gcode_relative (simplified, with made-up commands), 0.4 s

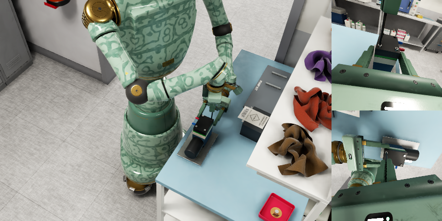R 431 14 191, 1 1 -100, 76 -65 0, 3. L 414 14 100, 45 -87 -19, -89 -46 -1, 63. Base. Camera 1084 -664 1296, -52 36 -77, 56 83 1

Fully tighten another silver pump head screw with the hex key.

T1 G91 G1 X3.1 Y-5.3 Z10.0 A-0.1 B0.1 C3.0 S0.0
